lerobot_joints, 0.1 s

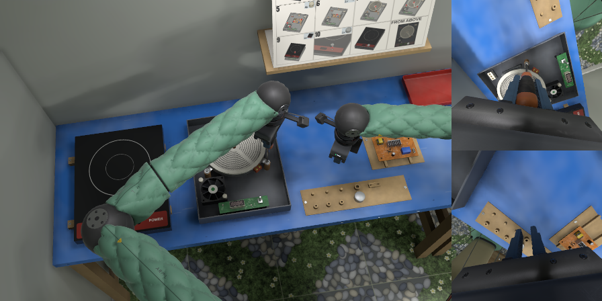R joints 65 43 -81 116 -111 90 23, 656 -121 117, 0 0 -100, 75 -66 0, 17. L joints 72 36 -78 108 76 -95 -65, 727 74 200, 0 0 -100, -71 71 0, 29. Torso joints 767. Base. Camera 105 317 1415, 46 -8 -89, -26 -96 -5
{"right_j1.pos": 64.8, "right_j2.pos": 42.7, "right_j3.pos": -81.1, "right_j4.pos": 115.8, "right_j5.pos": -110.7, "right_j6.pos": 90.4, "right_j7.pos": 23.2, "right_grip.pos": 16, "left_j1.pos": 71.8, "left_j2.pos": 35.8, "left_j3.pos": -78.5, "left_j4.pos": 107.6, "left_j5.pos": 75.8, "left_j6.pos": -94.7, "left_j7.pos": -65.4, "left_grip.pos": 26, "t1.pos": 767.3, "forward.pos": 0.0, "left.pos": 0.0, "turn_left.pos": 0.0}

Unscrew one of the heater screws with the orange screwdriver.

{"right_j1.pos": 64.8, "right_j2.pos": 42.7, "right_j3.pos": -81.1, "right_j4.pos": 115.8, "right_j5.pos": -110.6, "right_j6.pos": 90.4, "right_j7.pos": 23.2, "right_grip.pos": 16, "left_j1.pos": 69.8, "left_j2.pos": 35.4, "left_j3.pos": -76.0, "left_j4.pos": 107.4, "left_j5.pos": 74.5, "left_j6.pos": -96.3, "left_j7.pos": -37.9, "left_grip.pos": 0, "t1.pos": 767.2, "forward.pos": 0.0, "left.pos": 0.0, "turn_left.pos": 0.0}
